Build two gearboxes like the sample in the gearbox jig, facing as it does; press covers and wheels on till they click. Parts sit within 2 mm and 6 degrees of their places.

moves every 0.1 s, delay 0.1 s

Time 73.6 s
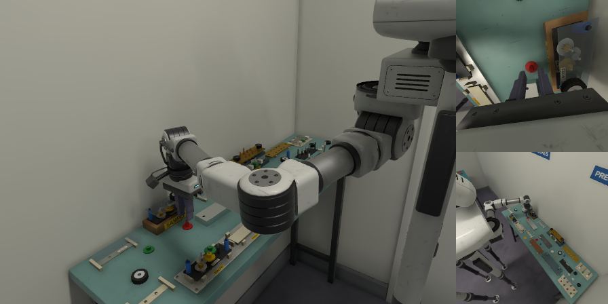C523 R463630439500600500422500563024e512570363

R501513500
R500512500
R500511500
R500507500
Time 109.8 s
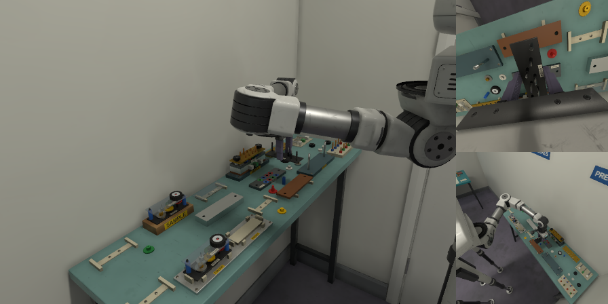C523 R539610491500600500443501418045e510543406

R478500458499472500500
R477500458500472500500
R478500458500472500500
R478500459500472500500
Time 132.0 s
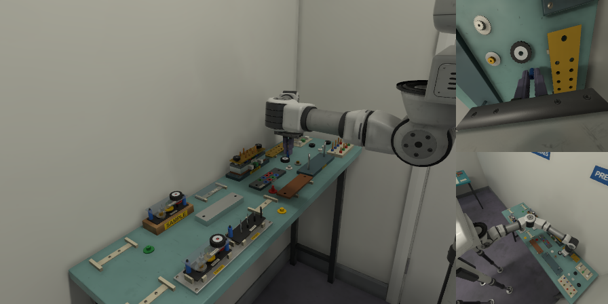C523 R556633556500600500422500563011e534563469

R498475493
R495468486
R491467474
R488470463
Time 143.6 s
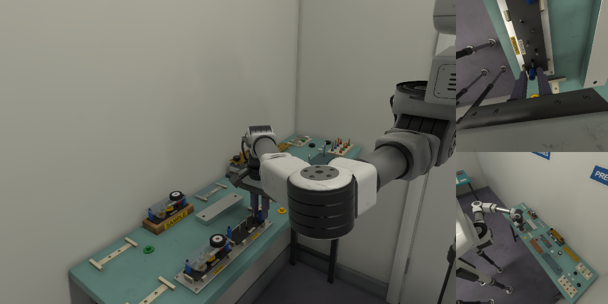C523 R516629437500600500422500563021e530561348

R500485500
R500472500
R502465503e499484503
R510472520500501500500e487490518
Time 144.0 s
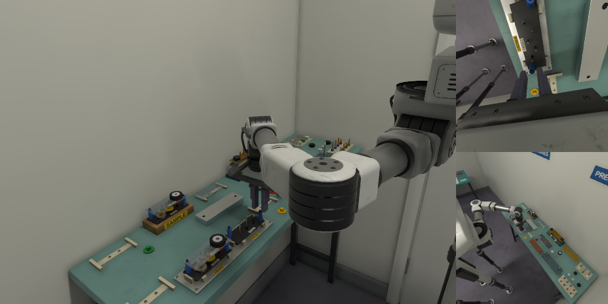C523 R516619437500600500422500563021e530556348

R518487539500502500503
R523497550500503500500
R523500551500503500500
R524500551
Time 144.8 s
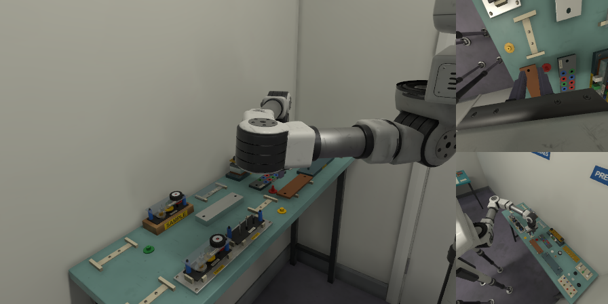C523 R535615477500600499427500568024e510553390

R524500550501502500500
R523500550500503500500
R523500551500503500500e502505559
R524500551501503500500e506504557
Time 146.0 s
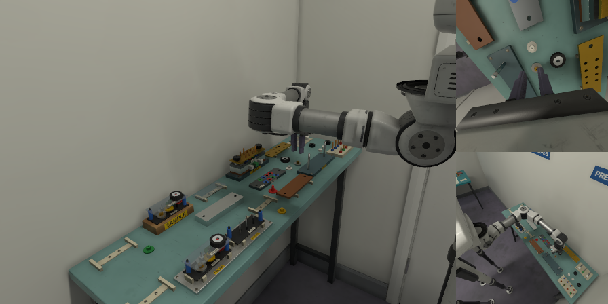C523 R562625535500600499434501575024e523560454

R502519506
R500510501
hold
hold
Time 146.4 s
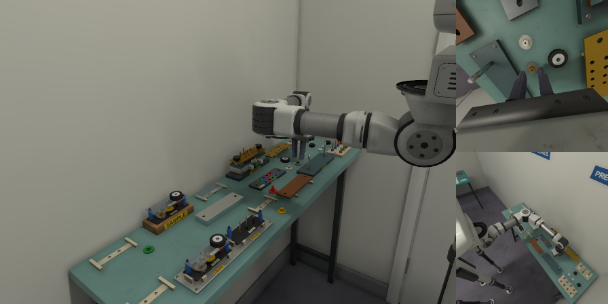C523 R563630537500600500434500575024e524562456

hold
R500505500
R500510500
R500513500
R499511500
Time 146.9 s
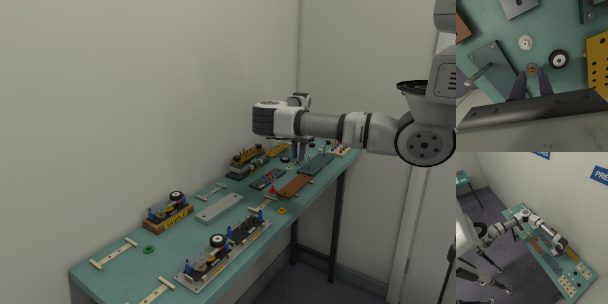C523 R563633537500600500434500575024e524564456

R500507500
hold
hold
R500500500500500500476
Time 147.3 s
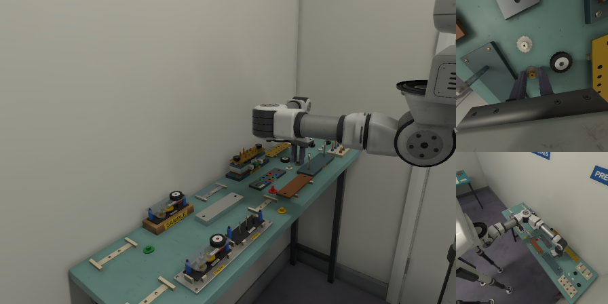C523 R563636537500600500434500575024e524565456

hold
hold
hold
hold
hold
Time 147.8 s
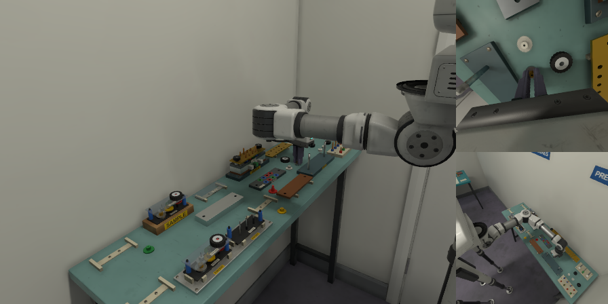C523 R563636537500600500434500575009e524565456

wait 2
R500492500
R499484498
R496472493
R492465486
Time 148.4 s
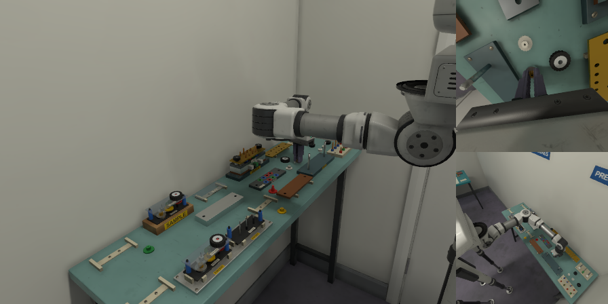C523 R562631536500600500434500575009e523561454

R487464475500499500500
R481468464
R477474457500498500500
R475481453499498500500e482491452
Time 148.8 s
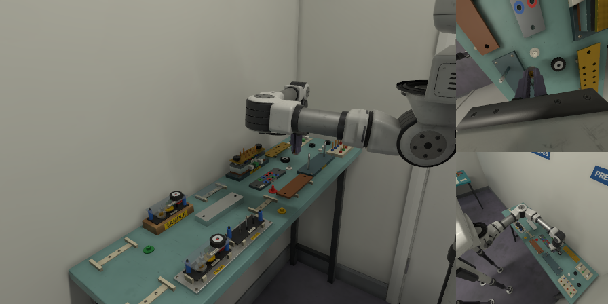C523 R556617524500600501433500575009e516554440

R474487452499498500500e484496449
R474491450499498500500
R474494450500498500500
R474496450500498500500
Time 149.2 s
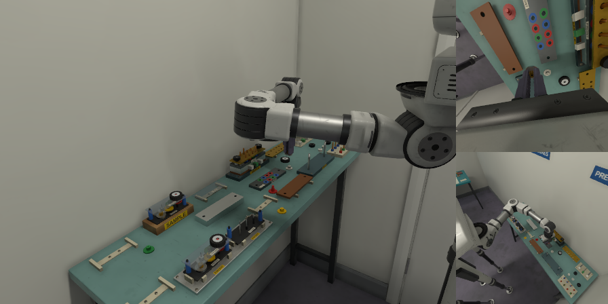C523 R545612504500600500431500572009e510552417

R473498450499497500500
R473499450
R474500450499498500500
R474500450500498500500
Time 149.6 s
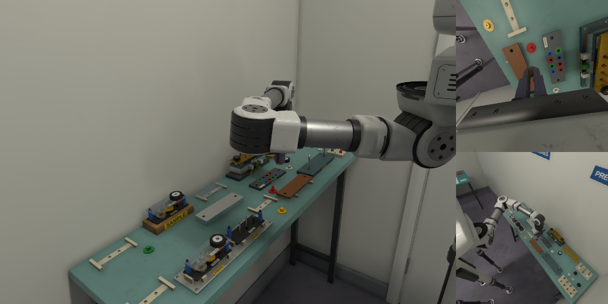C523 R534611483500600500429500570009e510552393

R474500450500497500500
R473500450e516507446
R474500451499498500500e519505447
R474501450499498500500e523503449
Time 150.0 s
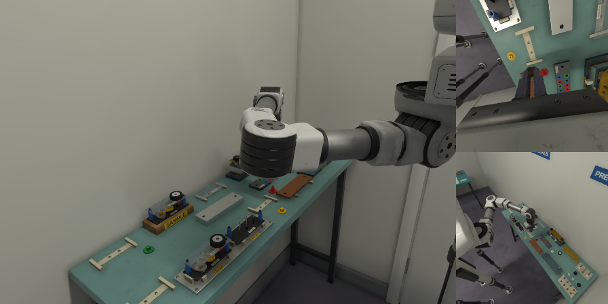C523 R523611463500600501427500568009e517554369

R474501450499498500500e525502454
R473499450499498500500e527502456
R473499451500497500500e528502461
R474501451e529503464
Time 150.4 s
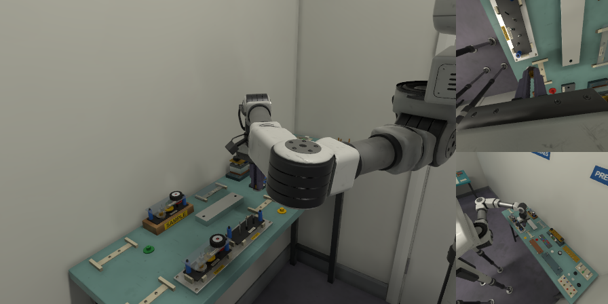C523 R512611442500600500425500566009e528555350

R476501454499498500500e527504468
R480502460499498500500e522503477
R486505473
R491508484
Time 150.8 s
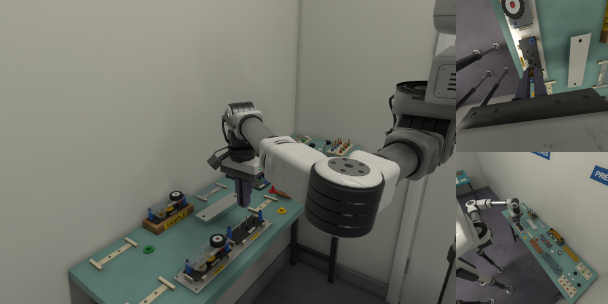C523 R503611424501600500423500563009e538556340

R496506493
hold
hold
hold
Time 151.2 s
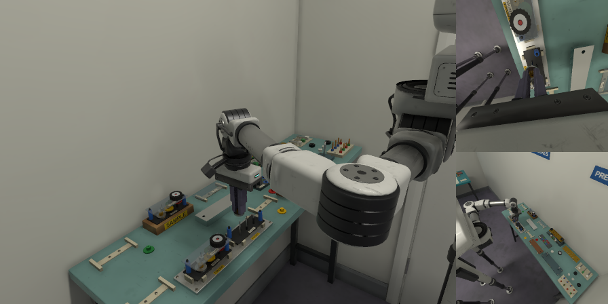C523 R501613421500600500423500563009e539557339

hold
R500509501
R500518501
R500519501
R500514500
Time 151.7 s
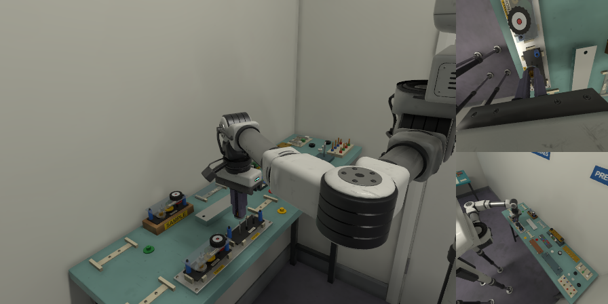C523 R501618421501600500423501563009e538560339

R501510500
R500508500
R500506500
R500504500
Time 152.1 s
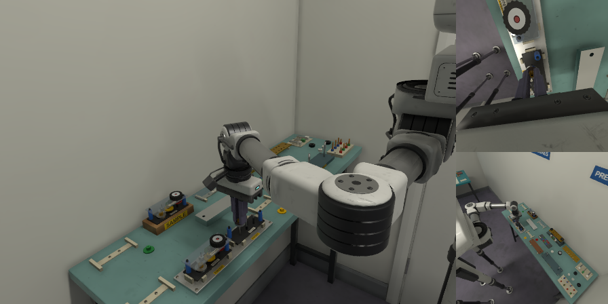C523 R501622421500600500423500563009e538561339

R500504500
R500504500
hold
hold
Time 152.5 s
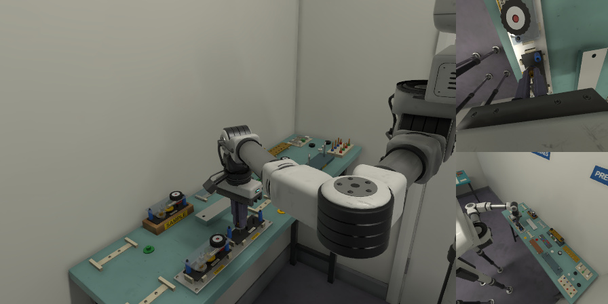C523 R502624421500600500423500563009e538562339

hold
R500503500
R500507500
R500511500
R500512500
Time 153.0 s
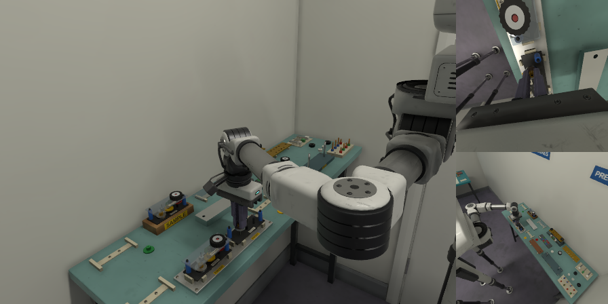C523 R502626421500600500423500563009e538563339

R500511500
R500509500500499500510
hold
hold
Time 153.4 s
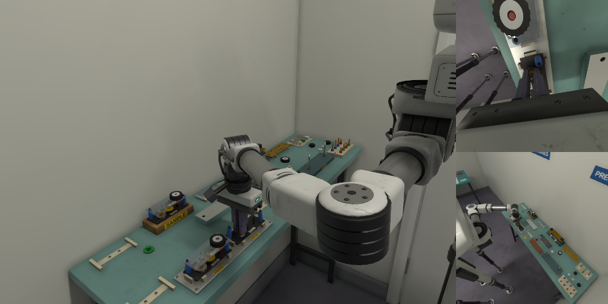C523 R502630421501600500422500563010e538565339

hold
hold
hold
R500494500
R500485500
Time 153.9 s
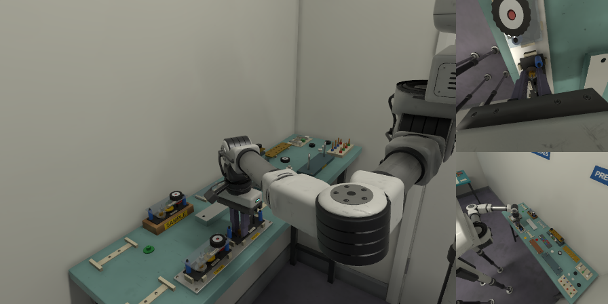C523 R502630421500600500422500563019e538564339

R500473500
R502466503
R509473519e489491510
R517486536500501500504
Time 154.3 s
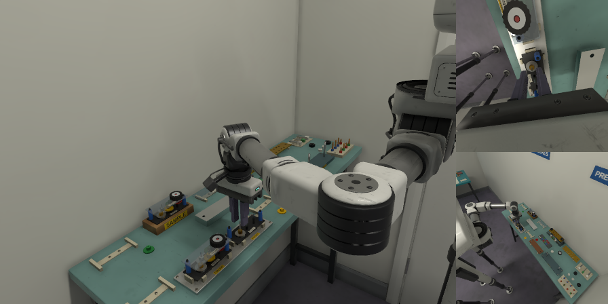C523 R502619422500600500422500563019e537559340

R521496546
R523499549500500500500
R524500550
R524500549
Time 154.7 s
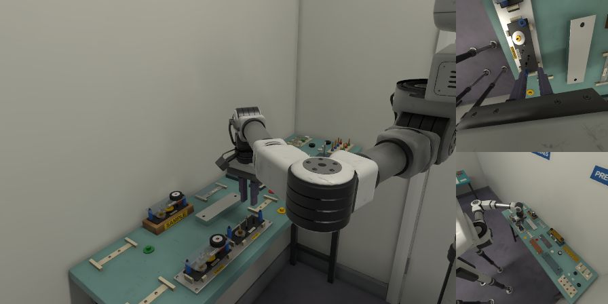C523 R511616441500600500422500563023e525558355

R523500549
R523500549
R523500549
R523500549
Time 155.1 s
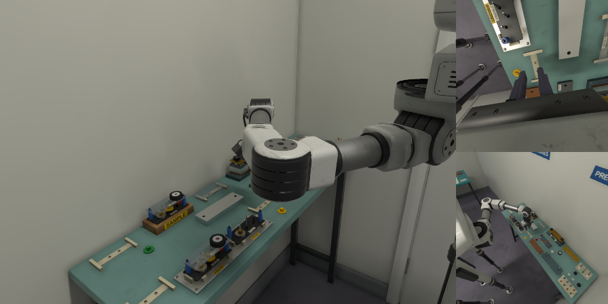C523 R521617462500600499422501563023e514557375

R524500549501500500500
R524500549
R523500549e492504555
R523500549
